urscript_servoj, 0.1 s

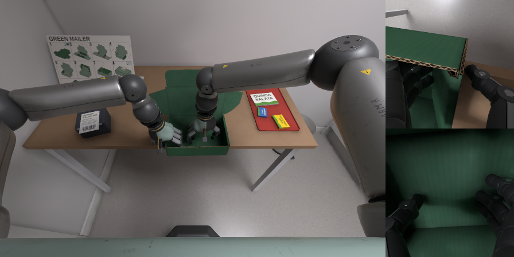R joints 98 13 -116 91 -65 6 76, 534 -45 820, 4 1 -100, -3 100 1, 73, tips 0 -46 144, 23 56 145, 0 45 146, -23 47 146. L joints 82 37 -93 110 -72 -9 73, 489 93 831, 8 -21 -97, -2 98 -21, 45, tips 0 32 145, 23 -31 147, 0 -31 147, -23 -31 146. Torso joints 687. Base. Head 0 52. Camera 127 1 1407, 61 0 -79, 0 -100 0
servoj([1.7129, 0.2299, -2.0159, 1.5838, -1.1410, 0.0980, 1.3224]) # right
rq_move(107) # right
set_thumb([0.000, -0.046, 0.144]) # right
set_index([0.023, 0.056, 0.145]) # right
set_middle([0.000, 0.045, 0.146]) # right
set_ring([-0.023, 0.047, 0.146]) # right
servoj([1.4375, 0.6447, -1.6168, 1.9167, -1.2607, -0.1586, 1.2655]) # left
rq_move(164) # left
set_thumb([0.000, 0.032, 0.145]) # left
set_index([0.023, -0.031, 0.147]) # left
set_middle([0.000, -0.031, 0.147]) # left
set_ring([-0.023, -0.031, 0.146]) # left
set_torso([0.687])
set_base([0.000, 0.000, 0.0000])
set_head([-0.0026, 0.9087])

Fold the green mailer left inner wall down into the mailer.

servoj([1.6950, 0.2262, -2.0314, 1.5757, -1.1316, 0.0808, 1.3194]) # right
rq_move(96) # right
set_thumb([0.000, -0.048, 0.145]) # right
set_index([0.023, 0.050, 0.146]) # right
set_middle([0.000, 0.047, 0.146]) # right
set_ring([-0.023, 0.048, 0.146]) # right
servoj([1.4344, 0.6535, -1.6150, 1.9053, -1.2595, -0.1395, 1.2441]) # left
rq_move(172) # left
set_thumb([0.000, 0.028, 0.145]) # left
set_index([0.023, -0.030, 0.147]) # left
set_middle([0.000, -0.030, 0.147]) # left
set_ring([-0.023, -0.027, 0.146]) # left
set_torso([0.686])
set_base([0.000, 0.000, -0.0002])
